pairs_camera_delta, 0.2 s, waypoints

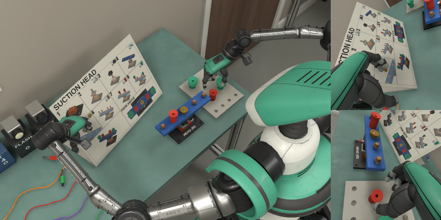R 193 -98 1452, 4 69 72, -97 19 -13, 35, tips 15 12 124, 15 81 126, 6 44 74, -10 41 66, -21 39 60. L -274 98 1199, 0 55 83, -29 80 -53, 65, tips 15 -7 125, 24 -87 126, 7 -87 125, -10 -41 66, -21 -39 59. Base. Camera 2099, -1 -56 -83

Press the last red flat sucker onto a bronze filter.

R: position x=+0 y=+3 z=+4 rotation rx=+0.0 ry=+0.1 rz=-0.1 grip=+1 thumb thumb_x=+0 thumb_y=+0 thumb_z=+0 middle middle_x=+0 middle_y=+0 middle_z=-1 ring ring_x=+0 ring_y=+0 ring_z=-1 little little_x=+0 little_y=+0 little_z=+0 | L: position x=+0 y=+0 z=+0 grip=+1 thumb thumb_x=+0 thumb_y=+0 thumb_z=+0 index index_x=+0 index_y=+0 index_z=+0 middle middle_x=+0 middle_y=+0 middle_z=+0 little little_x=+0 little_y=+0 little_z=+0 | base forward=+0 left=+0 turn_left=+0.0
